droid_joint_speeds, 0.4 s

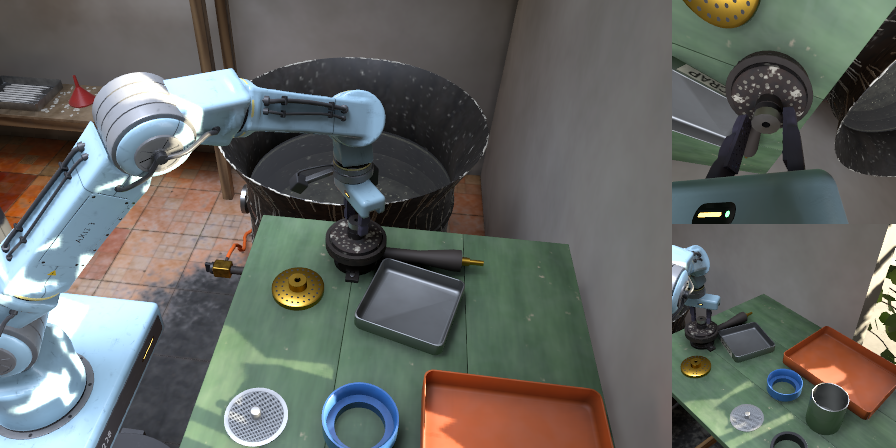R joints -18 37 25 81 -38 78 -11, 541 307 99, 0 -1 -100, -56 83 -1, 38. Torso joints 476. Camera 613 -446 759, -10 73 -67, 99 13 0

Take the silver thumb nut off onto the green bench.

[-0.28, 0.02, -0.50, -0.15, 0.32, 0.01, 1.84, 0.47, 0.000]
